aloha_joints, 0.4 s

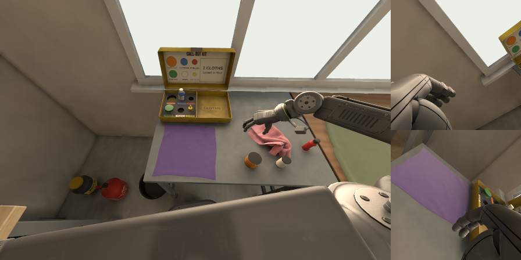R joints 61 89 -78 118 111 -48 -52, 387 -307 130, 1 0 -100, 39 92 1, 66, tips 12 0 105, 20 78 105, 6 78 106, -8 34 55, -18 33 50. L joints 4 137 20 88 130 -73 14, 445 353 565, 0 0 -100, -100 0 0, 81, tips 13 10 103, 18 -89 104, 3 -90 105, -11 -90 102, -24 -88 86. Torso joints 736. Base. Head -9 56. Camera 122 -11 594, 55 -8 -83, -15 -99 0
[0.067, 2.384, 0.357, 1.541, 2.274, -1.273, 0.247, 1.00, 0.013, 0.010, 0.103, 0.018, -0.089, 0.104, 0.003, -0.090, 0.105, -0.011, -0.090, 0.102, -0.024, -0.088, 0.086, 1.060, 1.558, -1.360, 2.062, 1.933, -0.829, -0.908, 0.81, 0.012, 0.000, 0.105, 0.020, 0.078, 0.105, 0.006, 0.078, 0.106, -0.008, 0.034, 0.055, -0.018, 0.033, 0.050, 0.736, 0.000, 0.000, 0.000, -0.149, 0.981]

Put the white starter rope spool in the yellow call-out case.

[0.065, 2.385, 0.357, 1.540, 2.273, -1.273, 0.247, 1.00, 0.013, 0.010, 0.103, 0.018, -0.089, 0.104, 0.003, -0.090, 0.105, -0.011, -0.090, 0.102, -0.024, -0.088, 0.086, 1.018, 1.796, -1.423, 1.998, 2.236, -1.034, -1.556, 0.81, 0.012, 0.000, 0.105, 0.020, 0.078, 0.105, 0.006, 0.078, 0.106, -0.009, 0.034, 0.056, -0.018, 0.033, 0.050, 0.736, 0.000, 0.000, 0.000, -0.149, 0.980]
